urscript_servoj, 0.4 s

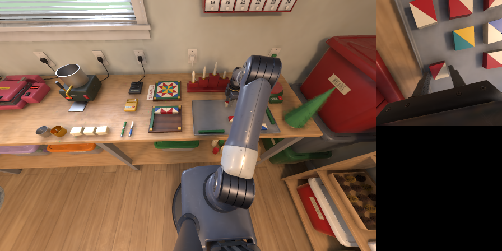R joints 16 58 61 0 60 -110, 612 -161 31, 1 0 -100, -100 -5 -1, 48. Torso joints 535. Base. Camera 11 150 687, 54 -2 -84, -5 -100 0
servoj([0.2877, 1.0193, 1.0661, 0.0082, 1.0490, -1.9153])
rq_move(144)
set_torso([0.535])
set_base([0.000, 0.000, 0.0000])

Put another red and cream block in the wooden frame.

servoj([0.2872, 1.0202, 1.0682, 0.0076, 1.0468, -1.9059])
rq_move(172)
set_base([0.000, 0.000, 0.0004])
